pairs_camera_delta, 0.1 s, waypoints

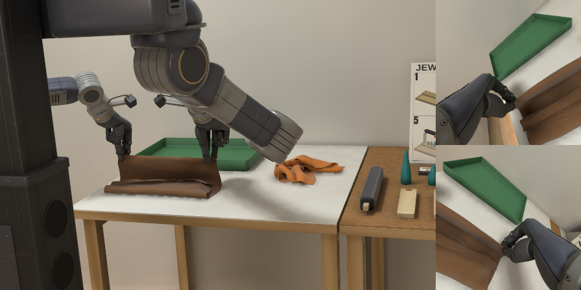R -22 34 1634, 7 97 24, 33 -25 91, 0, tips 15 37 125, 23 50 126, 6 50 126, -10 41 56, -22 41 51. L -260 29 1720, 7 97 25, -33 25 -91, 0, tips 15 -37 125, 25 -48 125, 8 -49 127, -10 -41 57, -22 -41 52. Base. Camera 1281, -7 -97 -24

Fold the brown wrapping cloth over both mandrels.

R: position x=-14 y=+11 z=-39 rotation rx=-0.1 ry=+0.2 rz=+0.0 grip=+1 thumb thumb_x=+2 thumb_y=+20 thumb_z=-7 index index_x=-3 index_y=-10 index_z=-4 middle middle_x=-1 middle_y=-10 middle_z=-6 ring ring_x=+0 ring_y=+2 ring_z=-1 little little_x=+0 little_y=+0 little_z=+0 | L: position x=-14 y=+12 z=-38 rotation rx=-0.7 ry=+0.0 rz=+0.0 thumb thumb_x=+1 thumb_y=-21 thumb_z=-7 index index_x=-3 index_y=+8 index_z=-3 middle middle_x=-3 middle_y=+11 middle_z=-6 ring ring_x=+0 ring_y=-2 ring_z=-1 little little_x=+1 little_y=+0 little_z=+1 | base forward=+0 left=+0 turn_left=+0.0
